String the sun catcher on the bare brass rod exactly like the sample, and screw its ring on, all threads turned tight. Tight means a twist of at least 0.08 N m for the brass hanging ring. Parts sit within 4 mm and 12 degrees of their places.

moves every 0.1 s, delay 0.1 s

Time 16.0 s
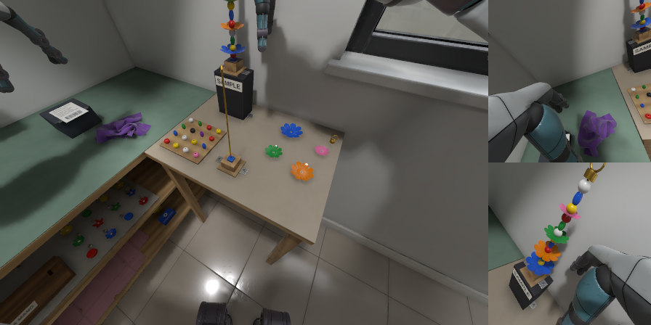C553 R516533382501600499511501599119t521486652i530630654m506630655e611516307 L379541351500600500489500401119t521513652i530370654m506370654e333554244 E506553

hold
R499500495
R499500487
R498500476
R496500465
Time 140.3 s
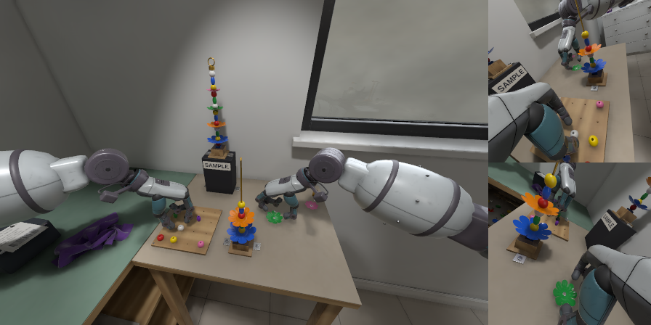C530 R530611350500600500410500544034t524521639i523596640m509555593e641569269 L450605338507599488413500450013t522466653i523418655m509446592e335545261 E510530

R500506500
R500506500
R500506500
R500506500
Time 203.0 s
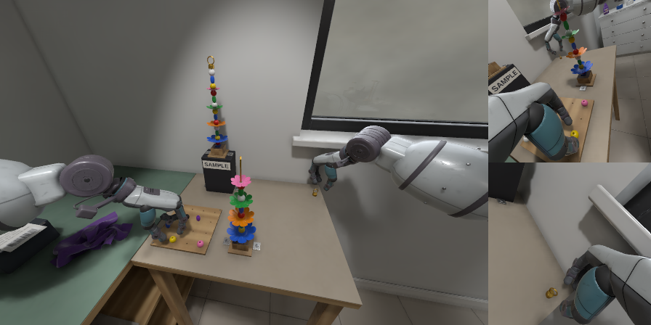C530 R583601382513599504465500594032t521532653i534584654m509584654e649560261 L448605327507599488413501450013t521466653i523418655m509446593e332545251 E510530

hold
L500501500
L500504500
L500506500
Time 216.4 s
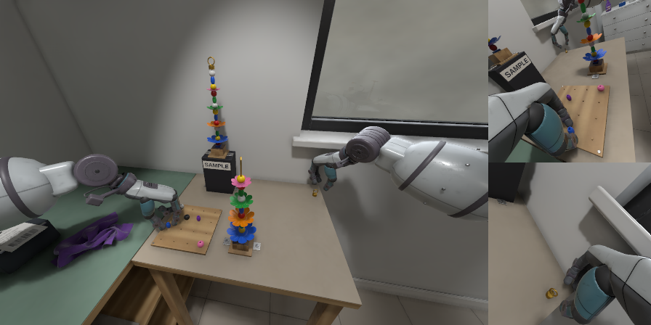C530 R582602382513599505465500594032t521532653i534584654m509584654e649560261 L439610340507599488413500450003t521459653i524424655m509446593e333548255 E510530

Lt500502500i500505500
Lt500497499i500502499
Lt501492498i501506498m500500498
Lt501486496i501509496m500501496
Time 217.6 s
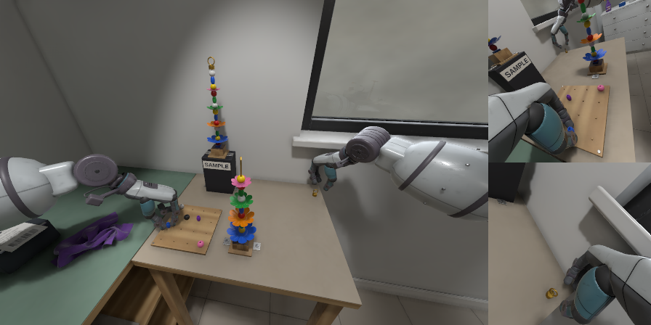C530 R583602382513599505465500594032t521532653i534584654m509584654e649560261 L439610340507599488413500450000t521456653i524428654m509446583e333548254 E510530

L500494500m500499497
L501487499
L501480499
L507472498500501501500m500499498
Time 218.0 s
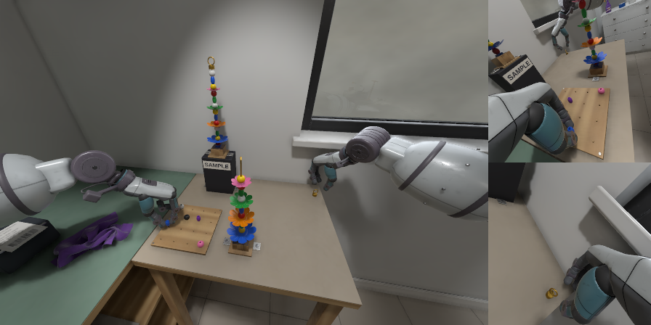C530 R583602382513599505465500594032t521532653i534584654m509584654e649560261 L439606339507599488413500450000t521456653i524428654m509445580e333547254 E510530

L516463497500503501500
L524458495500505500500e506499518
L527457494500505500500e509498523
L528456494500505500500
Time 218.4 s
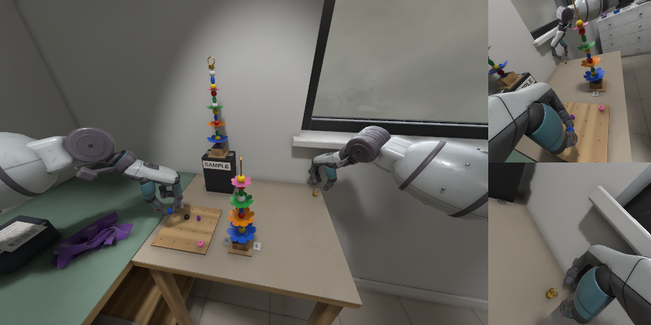C530 R583602382513599505465500594032t521532653i534584654m509584654e649560261 L447589338506599488411500455000t521456653i524428654m509444578e335546259 E510530

L528456494500506500500
L527457494499506500500
L527457495499505500500
L527457495500505500500e518494532
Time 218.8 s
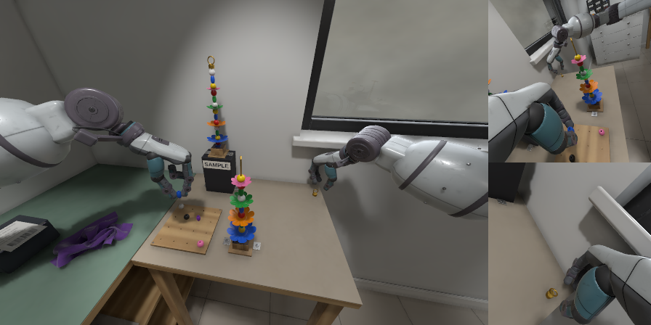C530 R582601382513599505465500594032t521532653i534584654m509584654e649560261 L459570335505599487407500462000t521456653i524428654m509444578e340546271 E510530

L528457494500506500500e520491533
L528456494500506500500e522491534
L527457494499506500500e524490534
L527457494499506500500e527486534
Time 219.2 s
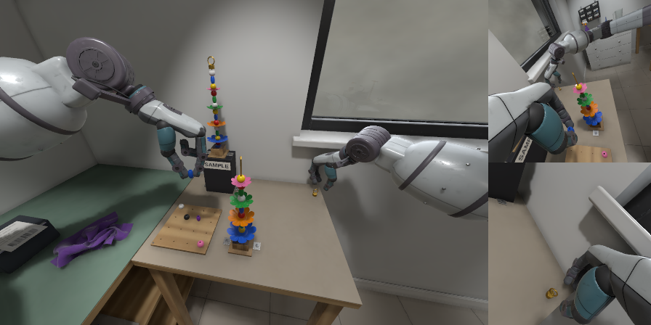C530 R582601382513599505465500594032t521532653i534584654m509584654e649560261 L472549332504599487404500471000t521456653i524428654m509444578e352542289 E510530

L528457494500505500500e527485532
L532461493500505500500e530483532
L538469492500504500500e532482531
L542480492
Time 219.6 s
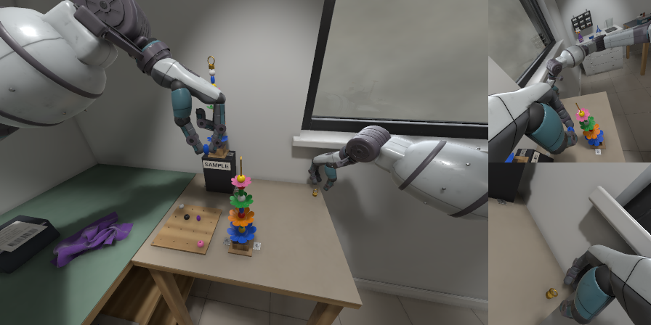C530 R583601382513599505465500594032t521532653i534584654m509584654e649560261 L484533329503599486402500478000t521456653i524428654m509444578e362536300 E510530

L542490491500501499500
L534500493
L520508496
L508510498
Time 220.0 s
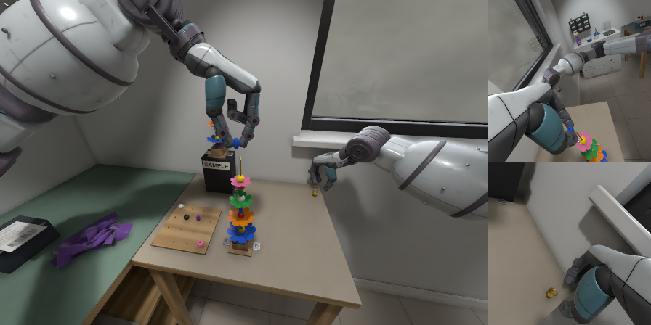C530 R582602382513599505465500594032t521532653i534584654m509584654e649560261 L500531326503599486402500479000t521456653i524428654m509444578e375532311 E510530

hold
hold
hold
hold
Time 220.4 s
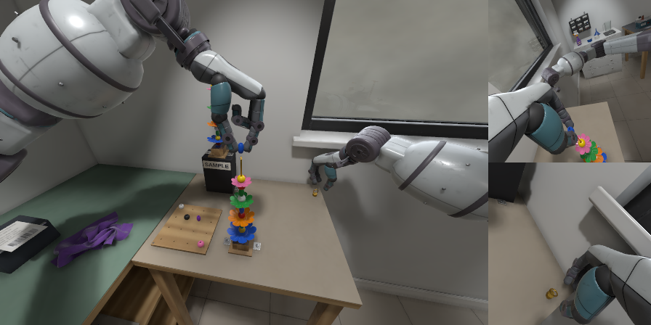C530 R582601382513599505465500594032t521532653i534584654m509584654e649560261 L501532326503599486402500479000t521456653i524428654m509444578e376533311 E510530

L500501500
L500502500
L500504500
L500505500
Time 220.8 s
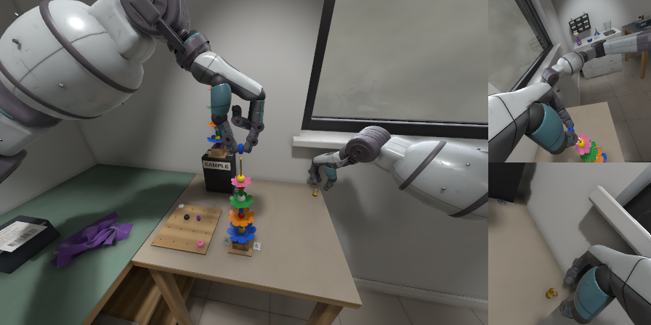C530 R583602382513599505465500594032t521532653i534584654m509584654e649560261 L501533326503599486402500479000t521456653i524428654m509444578e376533311 E510530

L500505500
L500506500
L500506500
L500504500
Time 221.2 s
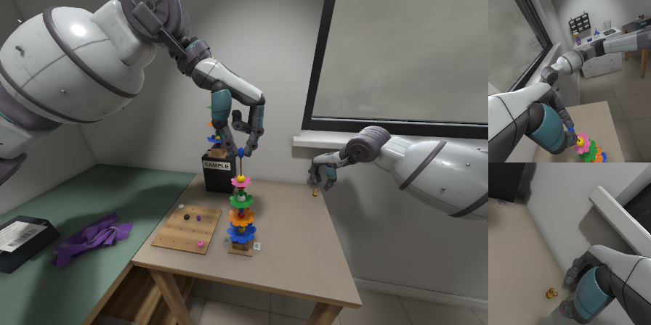C530 R582602382513599505465500594032t521532653i534584654m509584654e649560261 L501536326503599486402500479000t521456653i524428654m509444578e375534311 E510530

hold
hold
L500510500e496501497
L500519500
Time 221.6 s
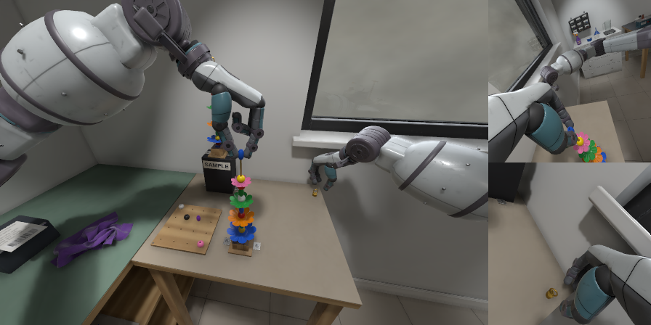C530 R582602382513599505465500594032t521532653i534584654m509584654e649560261 L501536326503599487402500479000t521456653i524428654m509444578e375535311 E510530

L500523500
L500521500t501490497i501508497
L500513501t500497499i500503499
Lt500501500i500499500
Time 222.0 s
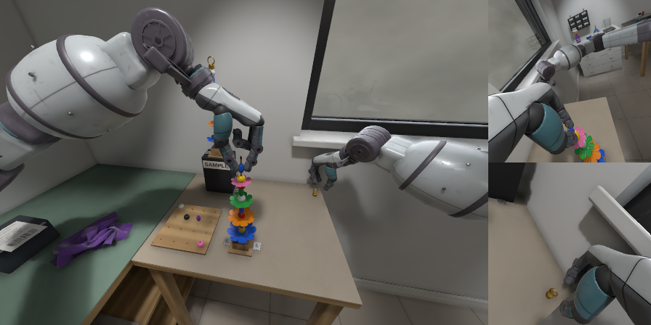C530 R582601382513599505465500594032t521532653i534584654m509584654e649560261 L501546326503599486402500479000t522456653i524428654m509444578e373538309 E510530

hold
Lt500501500
Lt500501500i500499500
Lt500503500i499497500
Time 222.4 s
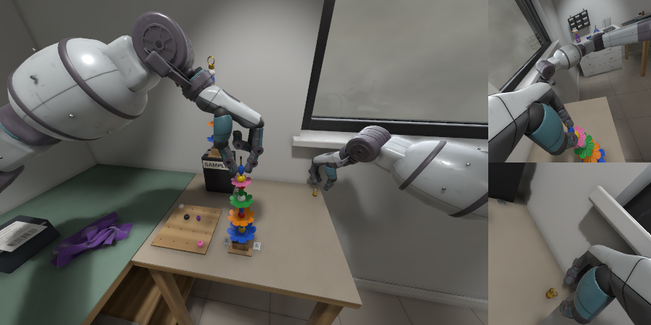C530 R582601382513599505465500594032t521532653i534584654m509584654e649560261 L501546326503599486402500479002t521458653i524426655m509444578e372539309 E510530

Lt500508500i499492500m500502503
Lt500507500m500501505
Lm500501510
hold
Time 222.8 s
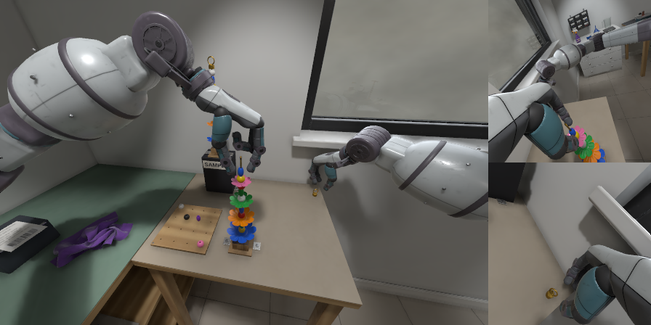C530 R582601382513599505465500594032t521532653i534584654m509584654e649560261 L501546326503599486402500479012t521465653i523419655m509446582e372539309 E510530

Lm500500504
Lm500500503
hold
Lm500500503
Lm500500503
hold
L500499501
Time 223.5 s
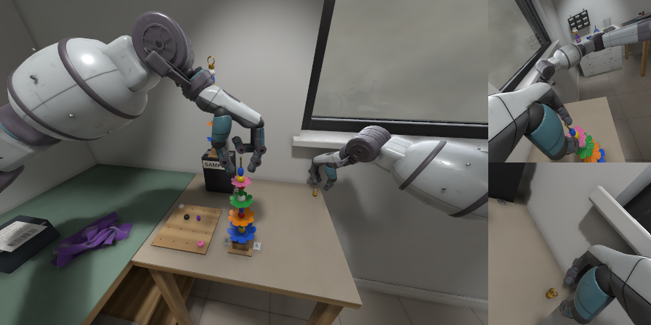C530 R582601382513599505465500594032t521532653i534584654m509584654e649560261 L501546326503599486402500479013t521466653i523418655m509446592e372539309 E510530

L498494509
L495490518
L490493529500499500500
L485502535
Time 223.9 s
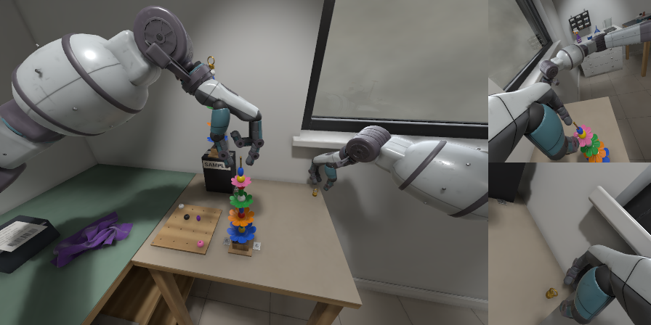C530 R582601382513599505465500594032t521532653i534584654m509584654e649560261 L500543331503599486402501479013t521466653i523418655m509446593e373539310 E510530

L476517530500497500500e485507488
L469531520500495500500
L465537514500494500500
L465537513501494500500
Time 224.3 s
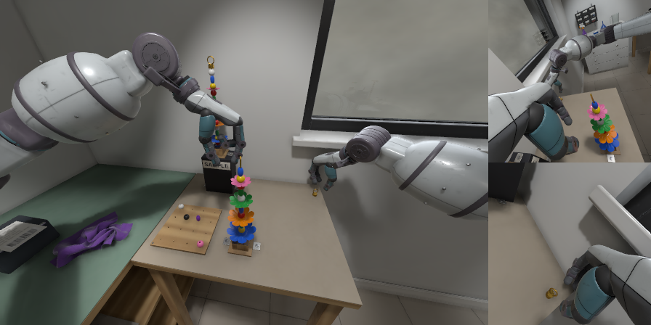C530 R582601382513599505465500594032t521532653i534584654m509584654e649560261 L489552342504599486403500474013t521466653i523418655m509446593e367542305 E510530

L466537514501494500500
L466538514500494501500e475509472
L466538513500494501500
L466537513500494500500
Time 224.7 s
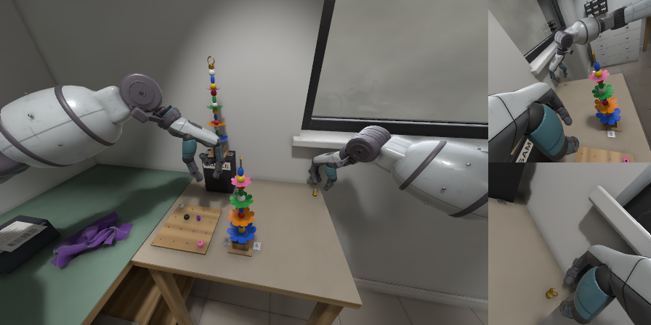C530 R582601382513599505465500594032t521532653i534584654m509584654e649560261 L472570349505599487407500464013t521466653i523418655m509446593e353549290 E510530

L466537514500494500500
L466537514500494500500
L466538514500494500500
L466537514501494500500e486502477
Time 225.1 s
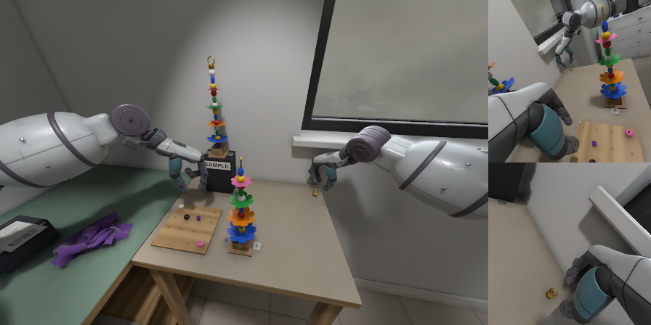C530 R582601382513599505465500594032t521532653i534584654m509584654e649560261 L459585354506599487410500457013t521466653i523418655m509446593e348552282 E510530

L468536513501495500500e488500480
L470534512500495500500
L478529509
L485522506
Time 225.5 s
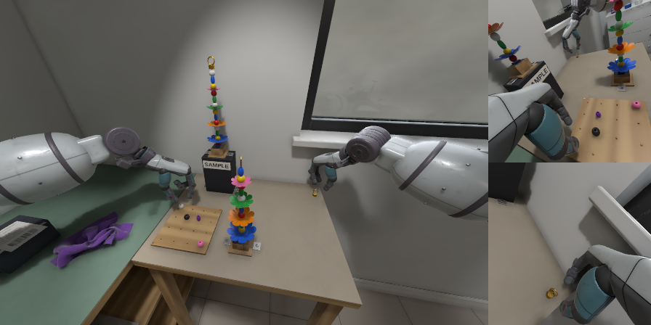C530 R583601382513599505465500594032t521532653i534584654m509584654e649560261 L445600360508599487413500450013t521466653i523418655m509446593e342553273 E510530

L493512503
L498504501
hold
hold
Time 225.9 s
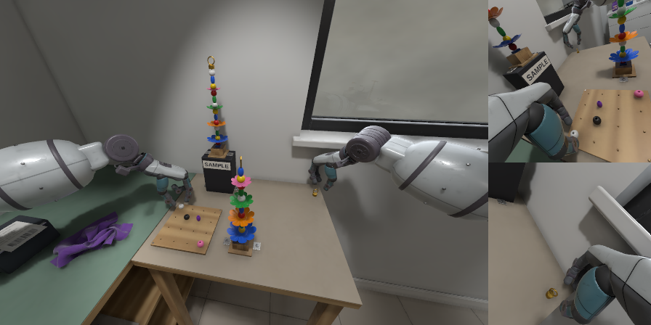C530 R582601382513599505465500594032t521532653i534584654m509584654e649560261 L443605361507599488413500450013t521466653i523418655m509446593e341554272 E510530

L500500500
L500502500
L500505500
L500506500
L500506500
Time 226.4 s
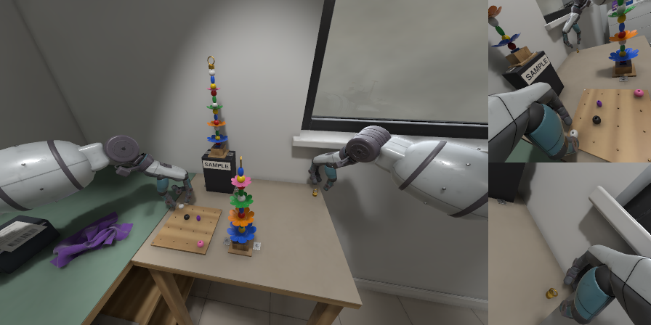C530 R582601382513599505465500594032t521532653i534584654m509584654e649560261 L443606361507599488413500450013t521466653i523418655m509446593e341554272 E510530

L500505500
L500506500
L500506500
L500506500
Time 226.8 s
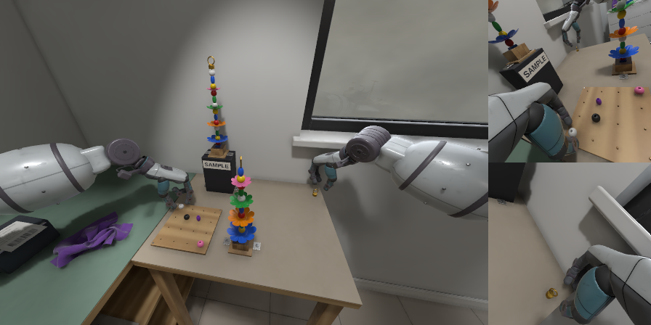C530 R582601382513599505465500594032t521532653i534584654m509584654e649560261 L443608361507599488413500450013t521466653i523418655m509446593e342555272 E510530

L500506500
L501506500
L500500500
L500500500
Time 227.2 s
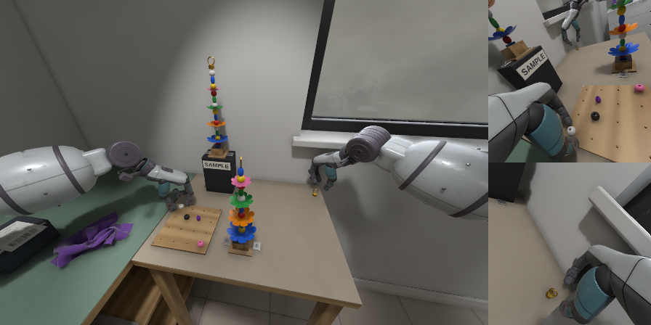C530 R582601382513599505465500594032t521532653i534584654m509584654e649560261 L443610361507599488413500450013t521466653i523418655m509446593e342556272 E510530

hold
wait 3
Lt500497500i500502500
Lt500495500i500504500
Lt500495500i500504500
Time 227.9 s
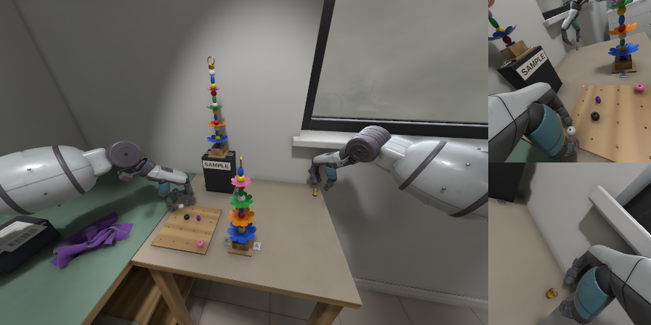C530 R582601382513599505465500594032t521532653i534584654m509584654e649560261 L443610361507599488413500450013t521466653i523419655m509446593e342555272 E510530

Lt500495500i500504500
Lt500495500i500504500
Lt500495500i500504500
Lt500497500i500502500
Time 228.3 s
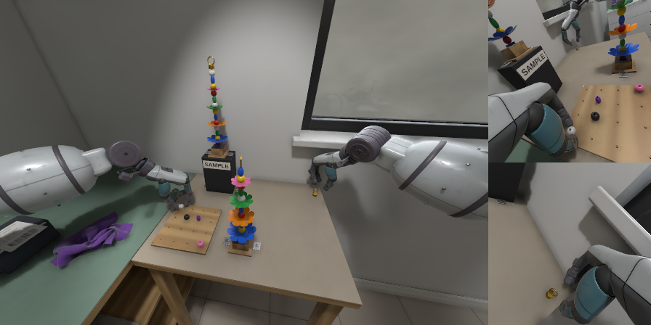C530 R582601382513599505465500594032t521532653i534584654m509584654e649560261 L443609361507599488413500450006t521461654i524424655m509446593e342555272 E510530

Lt501495499i501504499m500500499
Lt501491497i501509497m500500497
Lt501486496i502512496m500501496
Lt501487496m500500496
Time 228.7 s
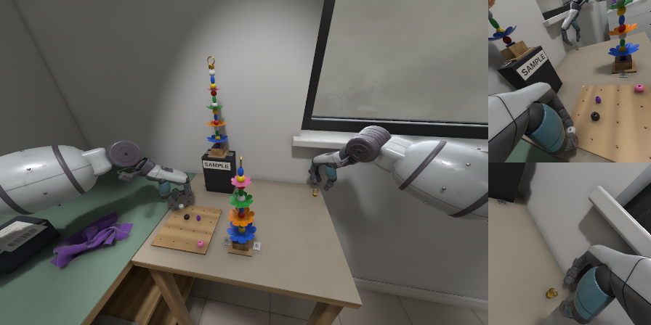C530 R582601382513599505465500594032t521532653i534584654m509584654e649560261 L443609361507599488413500450003t521459654i524425655m509446591e342555272 E510530

Lt501487496i502512496m500500496
Lm500500496
Lm500500496
hold
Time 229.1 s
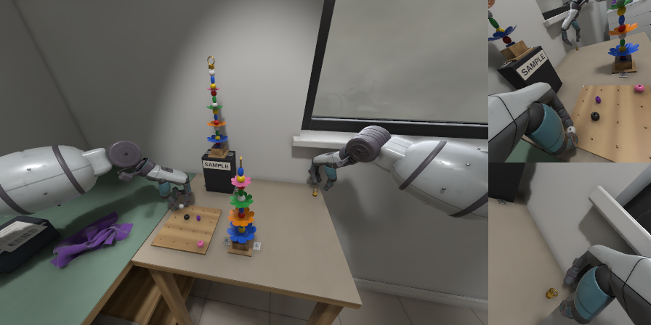C530 R582601382513599505465500594032t521532653i534584654m509584654e649560261 L443609361507599488413500450002t522458653i524426654m509446586e342555272 E510530

Lm500500496
hold
L500499500m500500497
L500496500m500499498
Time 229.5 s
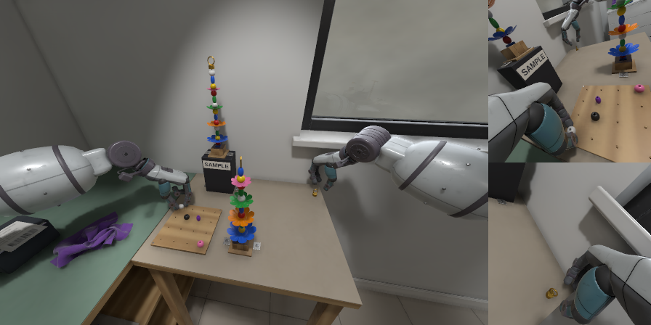C530 R582601382513599505465500594032t521532653i534584654m509584654e649560261 L443610361507599488413500450002t522458653i524426654m509446582e342555272 E510530

L501490500
L501481499m500498498
L505473496500501500500
L514465491500503500500
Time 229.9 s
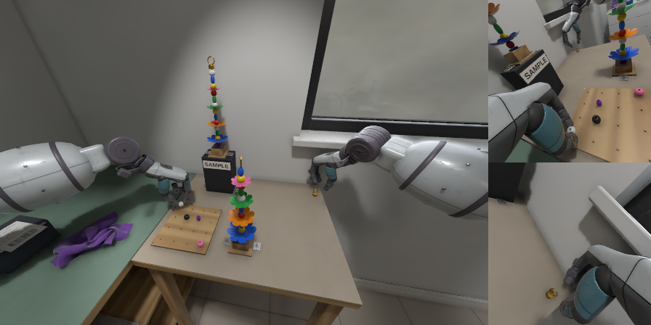C530 R583601382513599505465500594032t521532653i534584654m509584654e649560261 L443605361507599488413500450002t522458653i524426654m509445579e342555272 E510530

L522459487500504501500
L526457485500505501500e507492514
L527457484500506500500e509492516
L526457484500506500500e510492518
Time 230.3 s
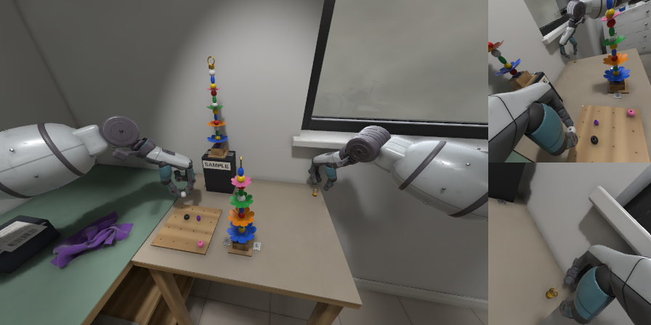C530 R582601382513599505465500594032t521532653i534584654m509584654e649560261 L451588356506599488411500455003t522458653i524426654m509444578e344552276 E510530

L526457484499505500500e512492520
L526457484499505500500
L527457485500506500500
L527458484500506500500
